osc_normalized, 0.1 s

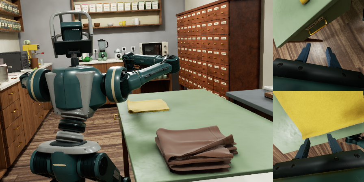R 424 -168 918, 24 6 -97, -96 -12 -24, 52. L 455 92 865, 35 -42 -83, -82 29 -49, 46. Base. Camera -1273 -661 1238, 95 26 -18, 25 -97 -6

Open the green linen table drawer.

[0.016, -0.046, 0.000, 0.006, 0.011, 0.018, 0.00, 0.017, -0.013, -0.040, -0.049, -0.028, -0.077, 0.16, 0.000, 0.000, 0.000]
